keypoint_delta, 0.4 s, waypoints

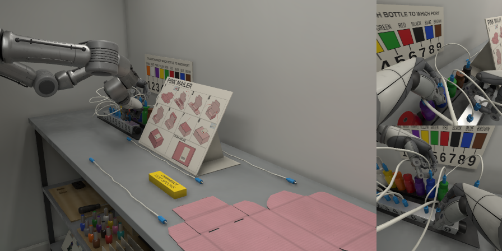R -272 448 1662, -28 86 42, 83 0 55, 0, tips 18 40 122, 19 62 123, 7 48 68, -11 46 61. L -230 390 1764, 11 85 -51, -99 3 -16, 0, tips 18 -39 122, 19 -61 123, 7 -48 68, -11 -47 61. Base. Camera 1361, 0 28 96, 100 1 0

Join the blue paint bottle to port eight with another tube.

R500508500500500500500500500t504530484i506473481m500500500r500500500 L500509500500499499500499499t504469484i506527481m500499499r500500499 B500500500
